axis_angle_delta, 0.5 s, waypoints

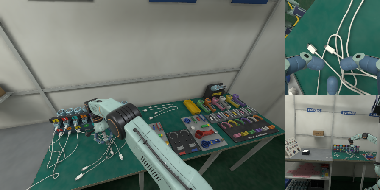R 496 187 75, -52 -5 -86, 85 8 -52, 28, tips 0 -22 132, 19 11 132, -20 11 132. Base. Camera 51 169 731, 71 -38 -59, -47 -88 0

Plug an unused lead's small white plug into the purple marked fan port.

position: -4.4 -1.1 -4.6; rotation: -0.04 -0.27 0.96 4.5; gripper: 2.9; thumb: 0.0 0.0 0.0; index: 0.0 0.0 0.0; middle: 0.0 0.0 0.0
